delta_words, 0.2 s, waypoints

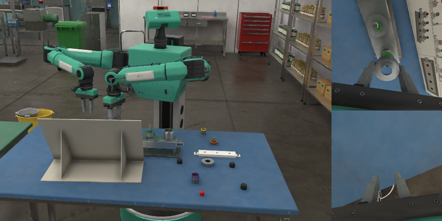R -409 663 1794, 1 100 -1, -93 1 36, 33. L -233 627 1584, 0 100 0, -50 0 -87, 49. Base. Camera 1634, 1 34 94, 100 -2 0

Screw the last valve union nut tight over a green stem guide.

R right 0 tipaway 0 L left 1 down 26 tipaway 0 close 15 B501500500
